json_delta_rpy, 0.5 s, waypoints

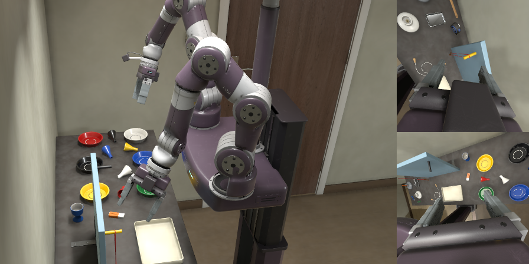R 256 -381 469, 31 31 -90, 7 -95 -30, 94. L 331 162 394, 48 19 -86, 81 -46 35, 83. Camera 446 1210 1281, -22 -83 -51, -97 22 6

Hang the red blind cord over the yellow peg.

{"right": {"position": {"x": -0.7, "y": 0.1, "z": -0.3}}, "left": {"position": {"x": -36.0, "y": -6.1, "z": 12.5}, "rotation": {"roll": 0.4, "pitch": 0.4, "yaw": 0.0}, "grip": 1.00}}
